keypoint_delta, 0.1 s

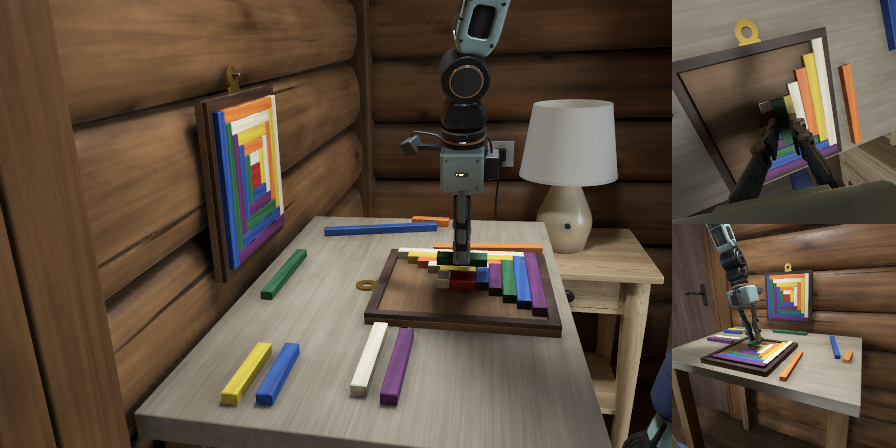R 186 329 880, 5 97 22, 23 -23 95, 19. Base. Camera 403, -1 30 95, 100 5 0

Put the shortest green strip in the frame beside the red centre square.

R490504459504498515501498503 B500500500
